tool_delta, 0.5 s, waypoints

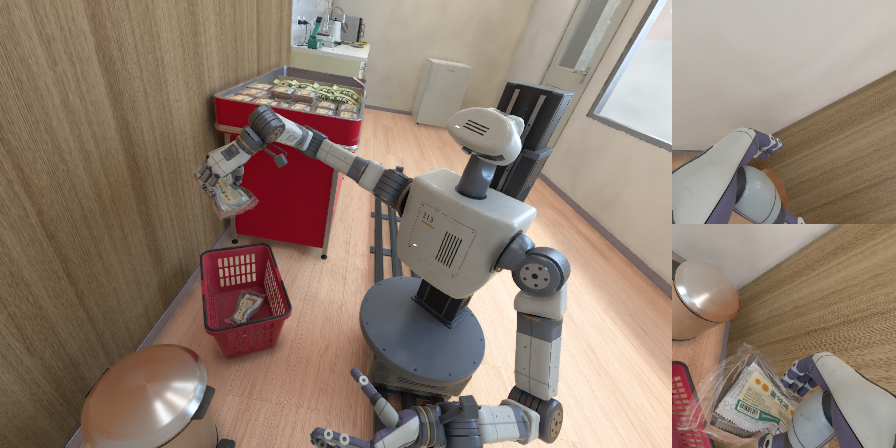R -264 424 756, -30 91 28, -67 1 -74, 57, tips 17 5 124, 21 75 125, 4 77 126, -12 82 122, -28 70 109. L 78 537 263, -85 -14 51, 53 -10 84, 96, tips 15 12 123, 21 -106 124, 4 -106 125, -13 -107 122, -28 -104 102. Base. Camera 1124, 7 55 83, 99 -13 0

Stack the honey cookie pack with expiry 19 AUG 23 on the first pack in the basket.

R504500507500500500486t499524499i500488498m501492498r500498500l500500500 L491499499
